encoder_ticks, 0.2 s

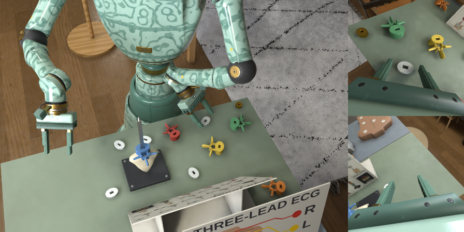R joints 43 28 -45 96 48 -84 -119, 595 -170 216, 64 9 -77, 15 -99 0, 61. L joints 53 26 -125 108 78 -134 48, 240 253 24, 26 63 -73, 93 -38 0, 70. Torso joints 396. Base. Camera 1144 300 1218, -59 -11 -80, -19 98 0
2537,2368,1533,3136,2589,1087,689,61,2657,2341,620,3271,2939,529,2593,70,396,0,0,2048

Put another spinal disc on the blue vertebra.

2537,2368,1533,3136,2589,1088,689,61,2649,2337,622,3253,2923,546,2577,60,396,0,0,2048
